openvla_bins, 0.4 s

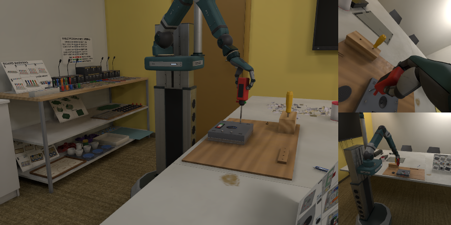R 354 -125 1346, -7 99 15, 77 15 -62, 36, tips 18 21 124, 24 72 125, 6 71 125. Base. Camera 416, -1 -97 -22

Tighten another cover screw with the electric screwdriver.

130 128 131 125 119 130 55 127 128 128 128 128 128 128 128 128 128 128 128
